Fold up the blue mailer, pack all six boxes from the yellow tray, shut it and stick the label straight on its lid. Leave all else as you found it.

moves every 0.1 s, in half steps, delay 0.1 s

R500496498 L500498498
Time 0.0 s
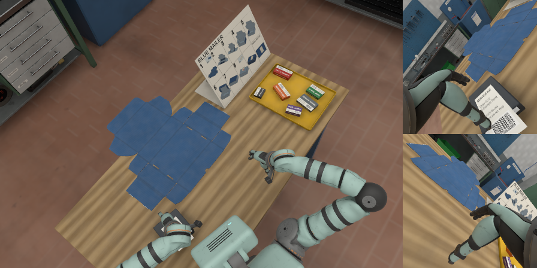C560 R526819388500600500434500575081t513490603i518589604m503590605e606765333 L441814329500600500567500425081t513510603i518411604m503410605e399782265

B501497501
B502489504
B504478508
L506496503 B506468512
B509459515
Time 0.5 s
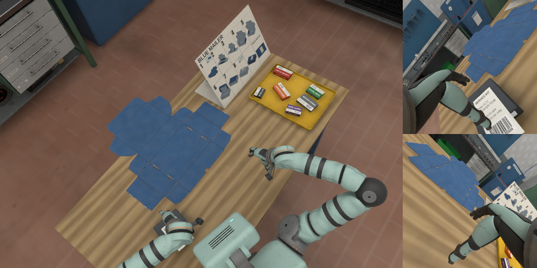C560 R527818391500600500433500574081t513490603i518589604m503590605e608765338 L442814331500600500567500426081t513510603i518411604m503410605e402782267

B511451518
B512445520
B512440522
B513437523
R504498499 B514436523
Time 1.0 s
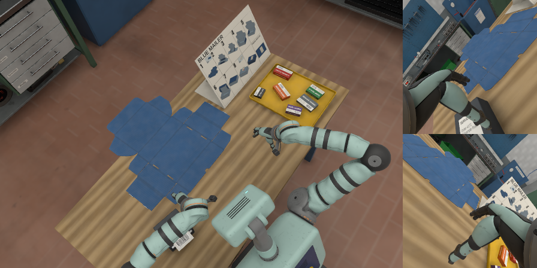C560 R534819414500600500428500569081t513490603i518589604m503590605e618765367 L453814348500600500573500431081t513510603i518411604m503410605e417782281

B513438522
B512441522
B512445520
B510452517
B508460515
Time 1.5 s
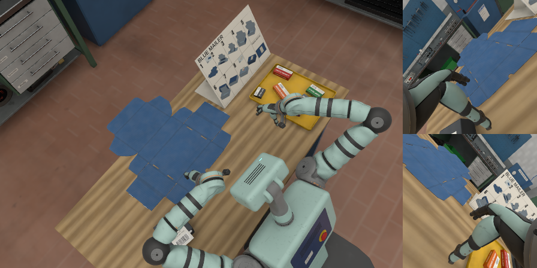C560 R540819445500600499422500562081t513490603i518589604m503590605e627765402 L466814372500600500579500438081t513510603i518411604m503410605e435782299

B506469511
B504479507
B502490504
hold
hold
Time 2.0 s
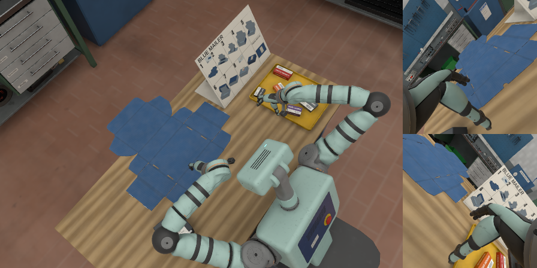C560 R542819455500600499420500559081t513490603i518589604m503590605e630765417 L470814379500600500581500441081t513510603i518411604m503410605e442782307

hold
hold
hold
hold
hold
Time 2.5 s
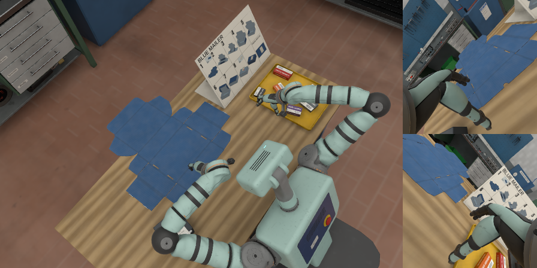C560 R541819455500600499420500559081t513490603i518589604m503590605e630765417 L470814379500600500580500441081t513510603i518411604m503410605e442782308

hold
Lm500502500
Li498500500m500517498
Li496500500m500540486
Li496500500m501547466
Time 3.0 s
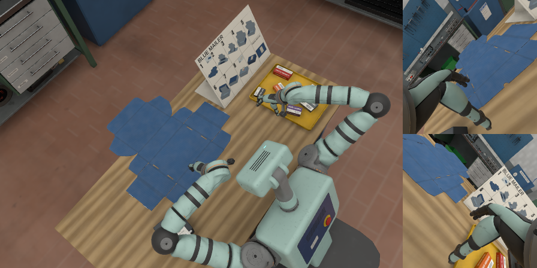C560 R541819455500600500420500559081t513490603i518589604m503590605e630765417 L470814379500600500580500441081t513510603i517411604m503421604e442782308

Li497500500m502534461
hold
Lm501503488
Lm500500496
hold
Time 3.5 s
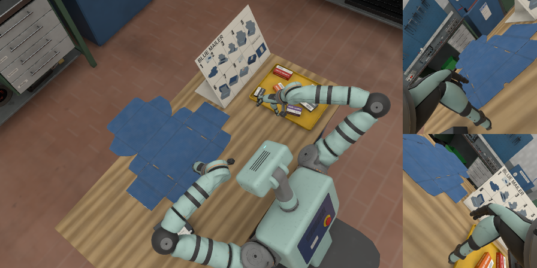C560 R541819455500600500420500559081t513490603i518589604m503590605e630765417 L470814379500600500580500441061t513511603i513411604m505463563e442782307

Rm500498500 Lm500500499
Ri498500500m500483498
Ri496500500m500460486
Ri496500500m501453466
Ri497500500m502466461
Rm502486472
